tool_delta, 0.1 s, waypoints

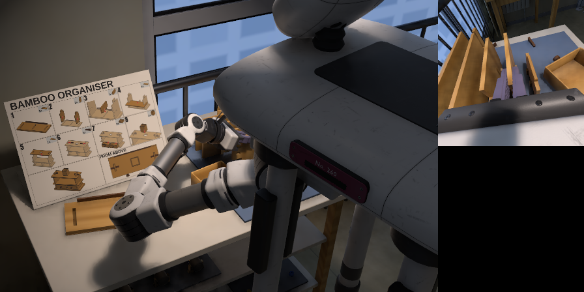R 123 978 1425, 78 44 45, 50 0 -87, 8. Base. Camera 1081, 2 58 82, 100 -3 0

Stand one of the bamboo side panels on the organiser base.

R528501485500500501492 B500500500
